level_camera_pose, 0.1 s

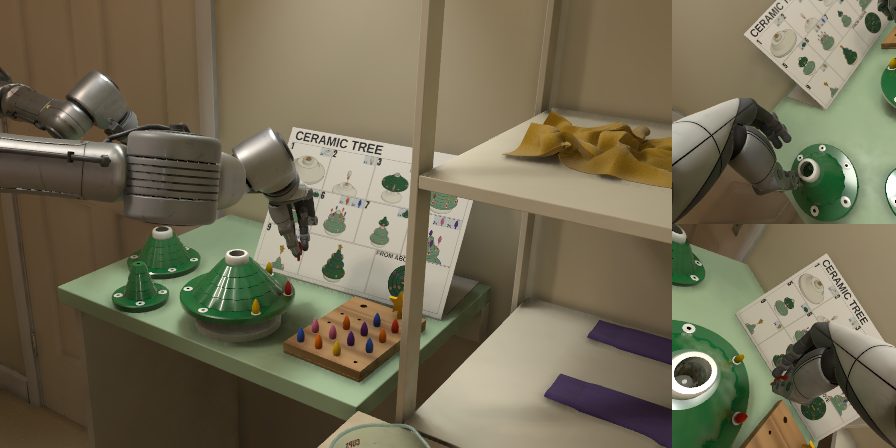R -56 524 1244, 22 98 5, 15 -8 99, 3, tips 17 41 134, 26 59 136, 6 61 135, -11 46 61. L -335 503 1440, 0 100 0, -82 0 -57, 43, tips 14 -21 134, 26 -80 136, 7 -80 135, -11 -43 71. Base. Camera 655, 1 36 93, 100 -2 0
R486631561522598505515492599003t500500500i500500500m500500500r500500500 L416626610500600500418500443043t500500500i500500500m500500500r500500500 B500500500

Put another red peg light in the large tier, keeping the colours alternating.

R480629566523597501530492595000t500508497i499495498m501497499r500501499 Li500499499
